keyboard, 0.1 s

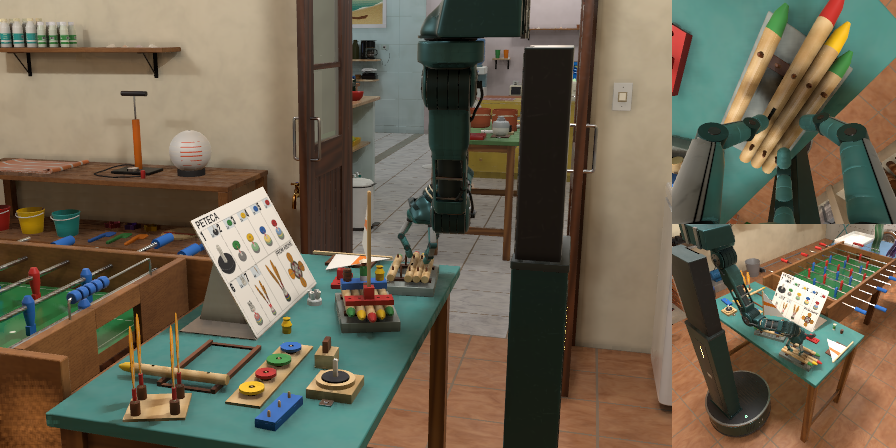R 226 583 2071, -9 100 5, 98 9 -18, 45, tips 0 -30 153, 26 15 152, -28 16 154. Base. Camera 668, 0 23 97, 100 1 0

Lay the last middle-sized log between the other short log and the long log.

> a14 r14 k3 q1 x1 middle 1 0 0
